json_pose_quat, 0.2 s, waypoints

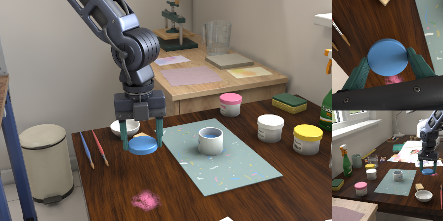R 399 610 74, 0 0 -100, 19 98 0, 68. Camera 1132 435 486, -87 28 -40, 32 95 -3
{"arm": {"position": [0.399, 0.610, 0.074], "rotation": [0.001, 0.096, 0.995, 0.001], "gripper": 0.068}}

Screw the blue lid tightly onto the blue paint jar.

{"arm": {"position": [0.398, 0.635, 0.093], "rotation": [0.001, -0.182, 0.983, 0.001], "gripper": 0.058}}
